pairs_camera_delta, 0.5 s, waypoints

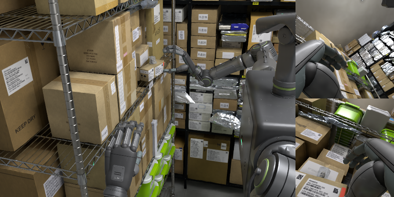R 96 -197 1630, -100 3 1, -3 -90 -44, 90, tips 18 1 148, 25 109 150, 4 110 149, -15 110 144, -33 112 128. L -28 129 946, 27 -43 86, 0 89 45, 86, tips 18 -3 148, 24 -107 150, 5 -107 149, -14 -108 145, -33 -108 129. Camera 1821, -3 -90 -44

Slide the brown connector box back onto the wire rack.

R: position x=-11 y=-5 z=+9 rotation rx=+0.0 ry=+0.0 rz=+0.1 grip=+1 thumb thumb_x=+0 thumb_y=+1 thumb_z=+0 index index_x=+0 index_y=+0 index_z=+0 middle middle_x=+0 middle_y=+0 middle_z=+0 ring ring_x=+0 ring_y=+0 ring_z=+0 little little_x=+0 little_y=+0 little_z=+0 | L: position x=+0 y=+0 z=+0 grip=+1 thumb thumb_x=+0 thumb_y=+0 thumb_z=+0 index index_x=+0 index_y=+0 index_z=+0 middle middle_x=+0 middle_y=+0 middle_z=+0 ring ring_x=+0 ring_y=+0 ring_z=+0 little little_x=+0 little_y=-1 little_z=-1
